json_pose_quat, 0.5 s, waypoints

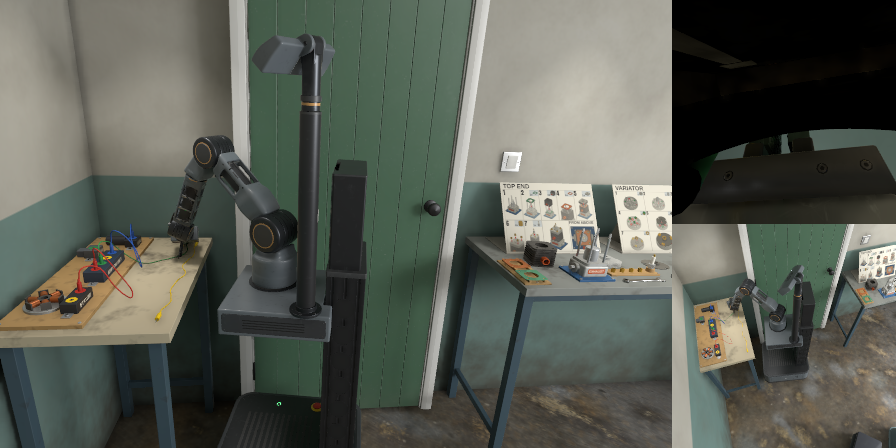R 472 -327 25, 25 -83 -50, 96 29 0, 10. Base. Camera -180 1186 631, 4 -95 -32, -100 -6 5
{"arm": {"position": [0.472, -0.327, 0.025], "rotation": [0.401, 0.518, 0.694, -0.298], "gripper": 0.010}, "base": [0.000, 0.000, 0.000]}

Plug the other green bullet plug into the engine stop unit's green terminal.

{"arm": {"position": [0.515, -0.299, 0.123], "rotation": [0.312, 0.688, 0.632, -0.174], "gripper": 0.000}}
